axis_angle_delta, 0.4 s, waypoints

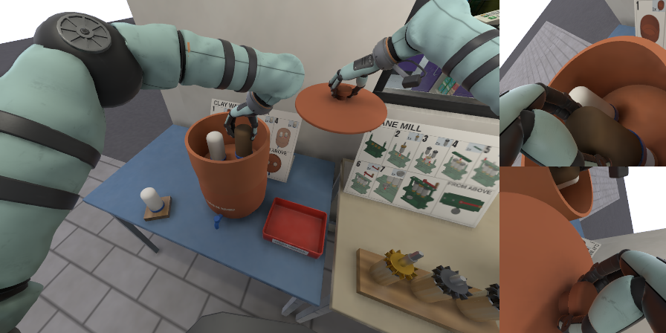R 692 -181 417, 43 -7 -90, 15 99 0, 23, tips 13 19 104, 18 55 105, 3 54 105. L 576 90 340, -1 1 -100, -29 -96 -1, 42, tips 13 -12 105, 18 -69 105, 3 -66 105. Base. Head 8 38. Camera 157 10 654, 68 10 -72, 13 -99 -2

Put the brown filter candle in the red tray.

right position: -0.2 0.1 0.3; rotation: -0.14 -0.99 -0.04 0.1; gripper: 0.7; thumb: 0.1 2.1 -0.6; index: -0.1 -1.8 -0.7; middle: 0.1 -0.7 -0.3
left position: -0.7 -1.5 8.9; rotation: -0.06 -0.04 -1.00 11.2; gripper: 2.7; thumb: 0.4 -4.2 -1.6; index: -0.1 3.1 -0.9; middle: 0.1 1.3 -0.3
base: 0.0 0.0 0.0
head: 0.1 -0.1
